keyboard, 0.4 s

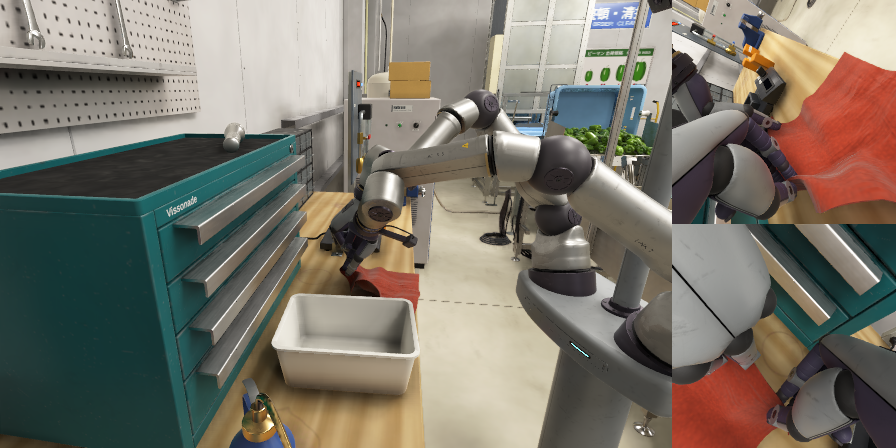R 43 409 919, 22 97 5, -97 22 0, 0, tips 19 43 137, 23 58 139, 6 47 135, -11 28 71. L 31 396 806, -41 91 6, -17 -1 -99, 0, tips 16 -47 135, 23 -61 138, 5 -63 138, -11 -28 70. Camera 464, 0 33 94, 100 1 0

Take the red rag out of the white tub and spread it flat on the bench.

R> a38 f13 w6 k3 e2 j2 L> a32 f18 w6 k3 j3
